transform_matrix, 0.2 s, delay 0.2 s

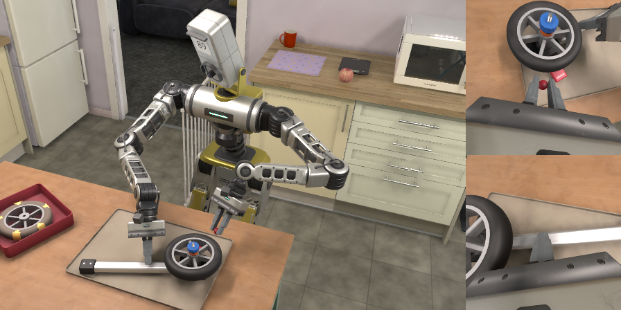R 646 30 46, 54 34 -77, 54 -84 0, 0. L 472 178 95, 57 -17 -80, -29 -96 0, 18. Base. Camera 1440 645 1118, -76 -33 -56, -42 91 4
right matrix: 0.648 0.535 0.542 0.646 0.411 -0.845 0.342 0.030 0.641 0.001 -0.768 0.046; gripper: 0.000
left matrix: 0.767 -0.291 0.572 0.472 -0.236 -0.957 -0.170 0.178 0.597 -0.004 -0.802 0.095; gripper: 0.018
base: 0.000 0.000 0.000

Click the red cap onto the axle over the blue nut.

right matrix: 0.658 0.535 0.531 0.646 0.415 -0.845 0.337 0.030 0.629 -0.002 -0.777 0.036
left matrix: 0.769 -0.291 0.569 0.525 -0.236 -0.957 -0.170 0.170 0.594 -0.004 -0.805 0.161; gripper: 0.000
